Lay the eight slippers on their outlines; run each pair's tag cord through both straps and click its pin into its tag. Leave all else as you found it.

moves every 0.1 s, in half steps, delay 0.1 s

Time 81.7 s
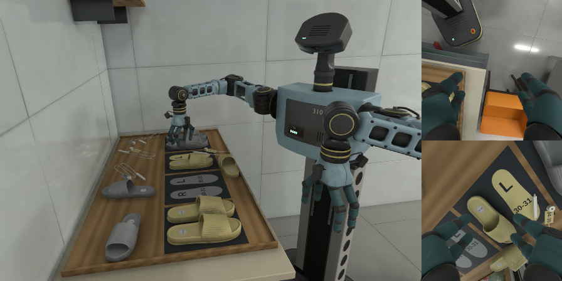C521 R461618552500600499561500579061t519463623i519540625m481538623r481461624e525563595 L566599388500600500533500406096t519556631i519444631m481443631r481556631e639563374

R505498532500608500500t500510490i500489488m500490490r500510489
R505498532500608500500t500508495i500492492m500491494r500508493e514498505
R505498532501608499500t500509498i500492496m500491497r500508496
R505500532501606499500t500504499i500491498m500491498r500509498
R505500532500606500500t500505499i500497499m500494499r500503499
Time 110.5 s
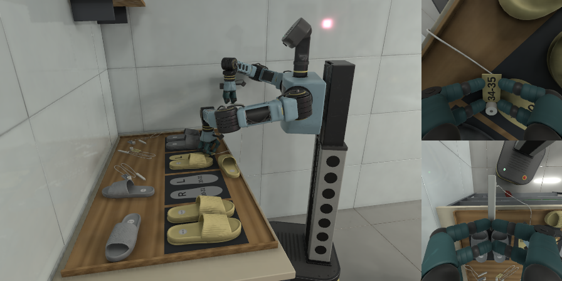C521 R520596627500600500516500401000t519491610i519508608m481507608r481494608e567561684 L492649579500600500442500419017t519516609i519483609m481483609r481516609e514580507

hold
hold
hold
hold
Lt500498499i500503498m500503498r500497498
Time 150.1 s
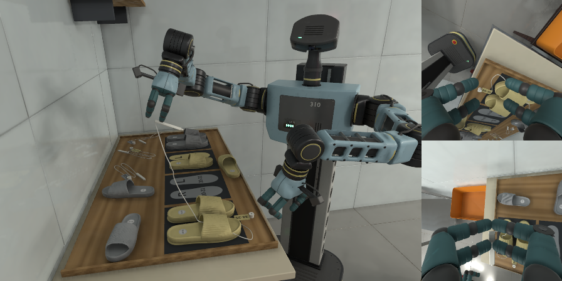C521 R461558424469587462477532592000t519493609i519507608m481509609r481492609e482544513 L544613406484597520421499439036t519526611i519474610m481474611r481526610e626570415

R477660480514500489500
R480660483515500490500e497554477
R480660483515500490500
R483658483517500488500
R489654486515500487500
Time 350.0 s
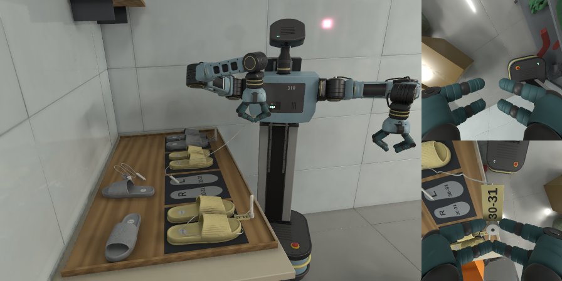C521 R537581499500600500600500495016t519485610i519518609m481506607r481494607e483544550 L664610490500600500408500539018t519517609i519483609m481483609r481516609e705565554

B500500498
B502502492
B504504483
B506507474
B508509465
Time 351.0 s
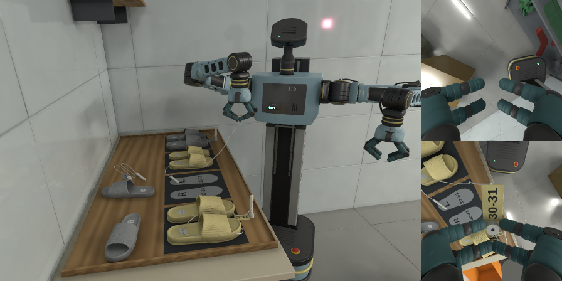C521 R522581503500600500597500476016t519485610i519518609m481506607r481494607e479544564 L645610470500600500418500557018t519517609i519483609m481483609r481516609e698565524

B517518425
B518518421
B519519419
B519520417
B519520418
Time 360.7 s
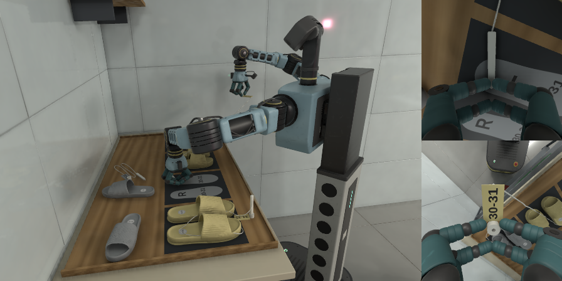C521 R533581608500600500445500416016t519486608i519518610m481506607r481494607e605544629 L461647503500600501588500548000t519508609i519491609m481494608r481506608e495570438

R467498479e476498488 L441454535e468482547
R477498486 L421454546
L414452553
L417446562
L423440567
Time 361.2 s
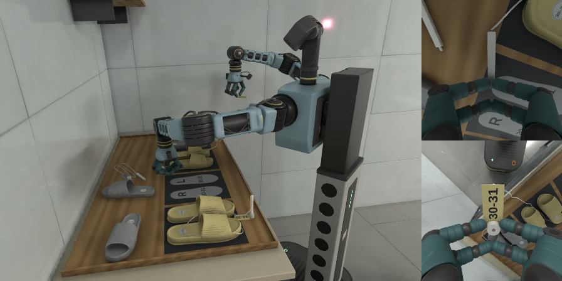C521 R527581605500600500445500416016t519486608i519518610m481506607r481494607e599543627 L449639510501600501588499548000t519507609i519491609m481494608r481506608e489567447

L435432579
Rt500503499i500492494 L446424584
L463412584
L481400577
L509388554e499458547
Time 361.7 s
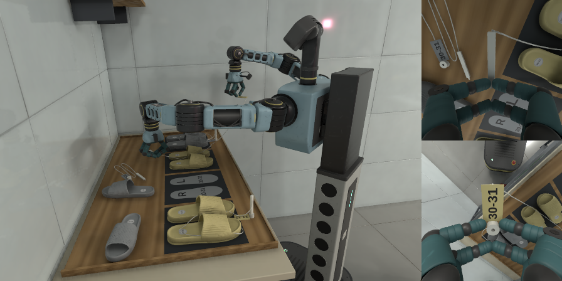C521 R527581605500600500445500416016t519485609i519518609m481506607r481494607e599543626 L435625526501600500588499548000t519507609i519491609m481494608r481506608e482563466

L533378529e506452514
L551376508e510452490
L557380496
L552402492
L541426492
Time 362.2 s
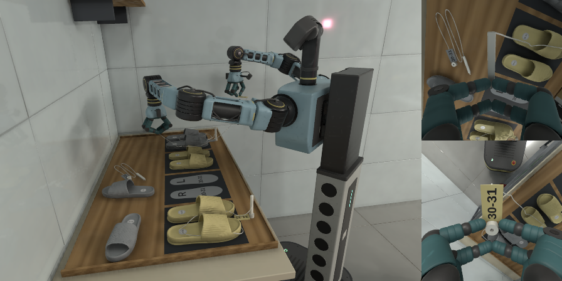C521 R527581605500600500445500416016t519485610i519517608m481506607r481494607e599543626 L440600533499600501588500547000t519507609i519491609m481494608r481506608e483554469

L525456494
hold
Rt500505497i500494497
hold
hold
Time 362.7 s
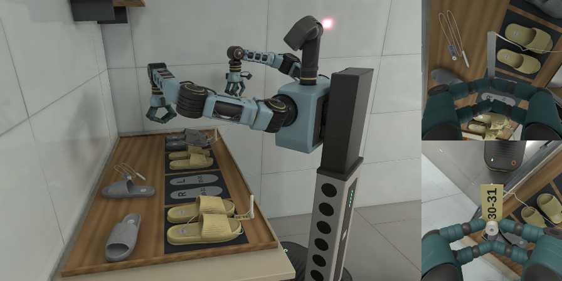C521 R527581605500600500445500416016t519485610i519517608m481506607r481494607e599543626 L445591532500600501588500548000t519507609i519491609m481494608r481506608e484551467

hold
hold
hold
hold
hold
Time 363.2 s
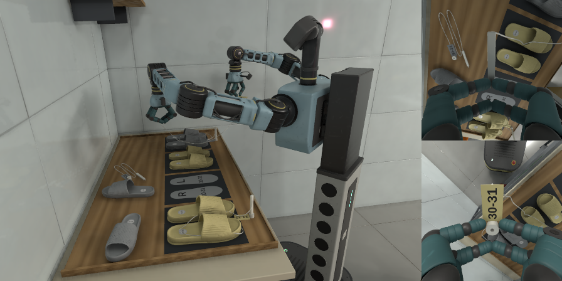C521 R527581605500600500445500416016t519485610i519518609m481506607r481494607e599543626 L445591532500600501588500547000t519507609i519491609m481494608r481506608e484551467

hold
hold
hold
Lt500498499i500505497
hold
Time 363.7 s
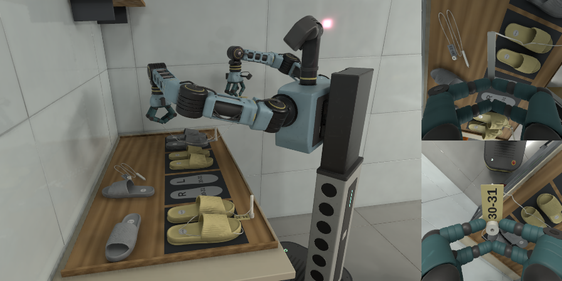C521 R527581605500600500445500416016t519485610i519518609m481506607r481494607e599543626 L445591532500600501588500547000t519507609i519491609m481494608r481506608e484551467

hold
hold
hold
hold
hold
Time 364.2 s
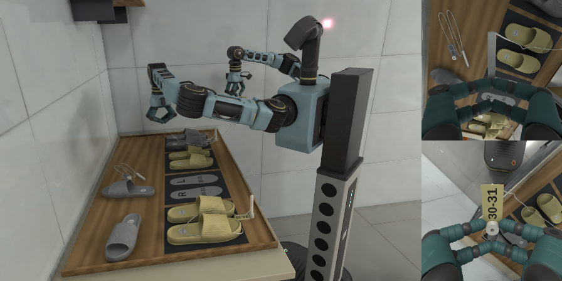C521 R527581605500600500445500416016t519485610i519518609m481506607r481494607e599543626 L445591532500600501588500547000t519508610i519491609m481494608r481506608e484551467

hold
hold
hold
hold
hold
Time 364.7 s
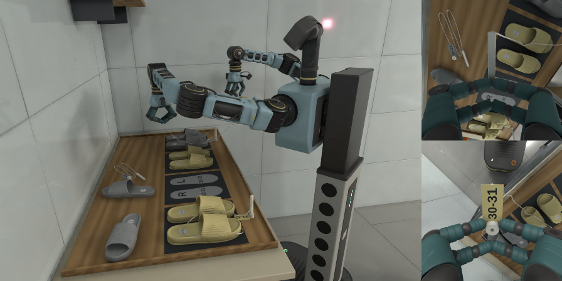C521 R527581605500600500445500416016t519485610i519518609m481506607r481494607e599543626 L445591532500600501588500547000t519508610i519491609m481494608r481506608e484551467

hold
hold
hold
hold
hold
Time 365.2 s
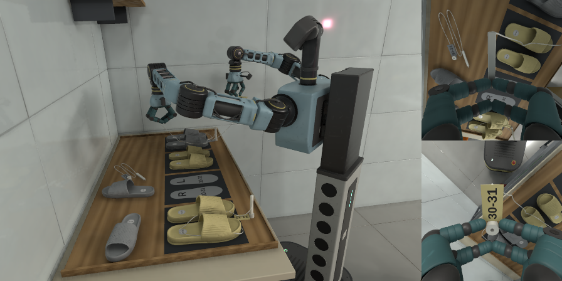C521 R527581605500600500445500416016t519485610i519518609m481506607r481494607e599543626 L445591532500600501588500547000t519508610i519491609m481494608r481506608e484551467

hold
hold
hold
hold
R509504503500482500500t500505496i500494497 L521500518500490500500
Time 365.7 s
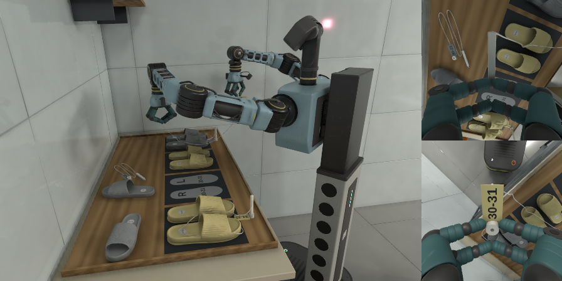C521 R527581605500600500445500416016t519485610i519518609m481506607r481494607e599543626 L445591532500600501588500547000t519508610i519491609m481494608r481506608e484551467

R517508505500462500500 L542502540499478499500
R527514512500432500500 L569504570497462497500
R534518517499412501500 L589504592499448496500
R540522519499398501500 L602506608499440496500e501482571
R543524519500390500500 L608506613499436496500e505478581
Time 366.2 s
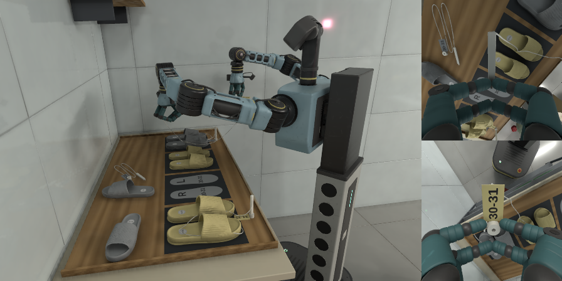C521 R530583606500600500475500403016t519486608i519518610m481506607r481494607e602546629 L454592541501600499578499563000t519508610i519491609m481494608r481506608e484550472

R543524519500388500500 L610508613497434494500
R541522518500386500500 L612508615499434496500
R540522516500386500500 L612508615500434494500
R540522516500386500500 L610508616500434494500
R540522516500386500500 L610510613500434494500
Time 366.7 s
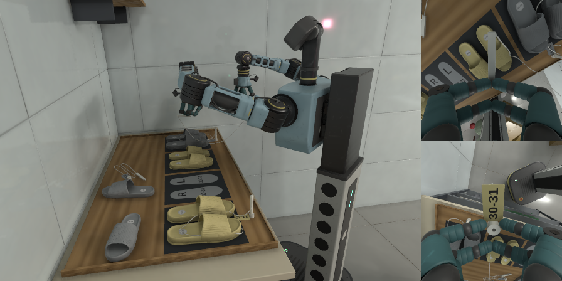C521 R538588610499600499552499415016t519486608i519518610m481506607r481494607e609552633 L476593565504600499541499591000t519508610i519491609m481494608r481506608e486546490

R538522518500388500500 L610516613500434494500
R537522517500388500500e535518509 L605534608500436494500e544504604
R538522515500386500500 L596558599500442494500
R538522515500386500500 L572594573500456497500
R538522515499386501500 L547622543500472497500
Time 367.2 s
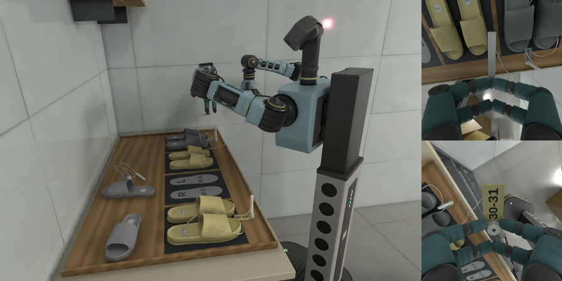C521 R546593614500600499598499480016t519486608i519518610m481506607r481494607e617556636 L498599589508600500496500600000t519508610i519491609m481494608r481506608e494546512

R538522515499386501500 L523632508
R538522515499386501500 L511626480
R540522516500386500500 L508606452
R540522516500388500500t500503498i500492495 L510588435
R540522516500388500500e540512499 L510574429
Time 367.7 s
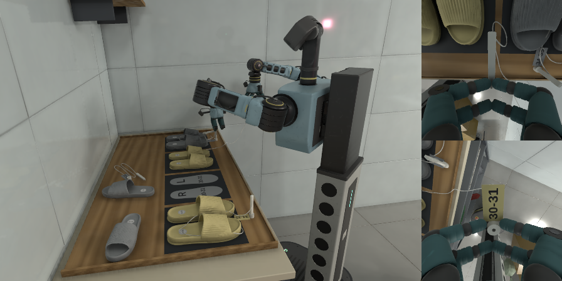C521 R554598618500600498581501559016t519486608i519518610m481506607r481494607e626561637 L505624591509600500484501599000t519508610i519491609m481494608r481506608e493556515

R538522515499388501500e542510499 L512566433e475514456
R538522515499388501500 L509558445
R537522514497394500500 L508548457
R530518512500414500500 L504532473
R523512508500436500500
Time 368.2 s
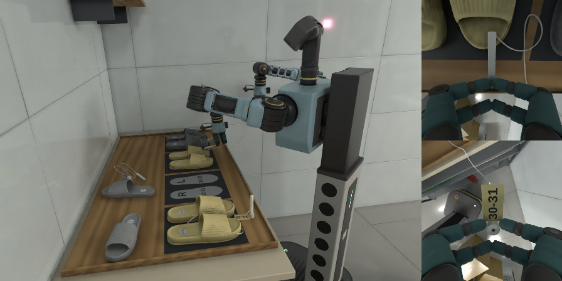C521 R562603622501600498513502599016t519485608i519518609m481506607r481494607e635564637 L507638579509600501484500599000t519508610i519491609m481494608r481506608e488559507

R513506504500462500500 L501504493
hold
hold
hold
hold
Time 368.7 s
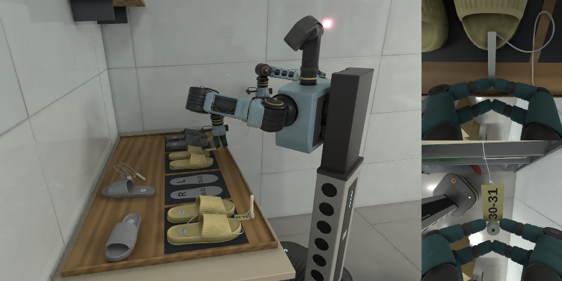C521 R565605623502600498484502599016t519485608i519518609m481506607r481494607e638565636 L507640577510600501484501599000t519508610i519491609m481494608r481506608e487560506

hold
hold
R500498497 L500500497
R499496496 L499500496
hold
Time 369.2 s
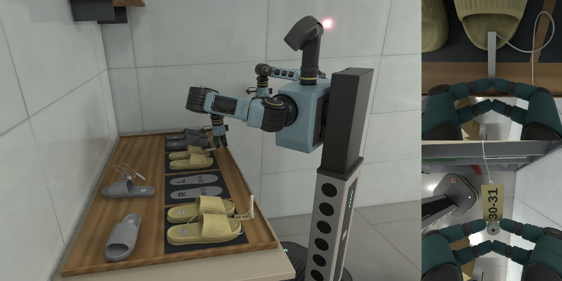C521 R565605623502600498484502599016t519485608i519518609m481506607r481494607e638565636 L507640577510600501484501599000t519508610i519491609m481494608r481506608e487560506

hold
hold
hold
L483500495501500501500
R500500497500498500500 L465500491501498501500
L446502487501494501500
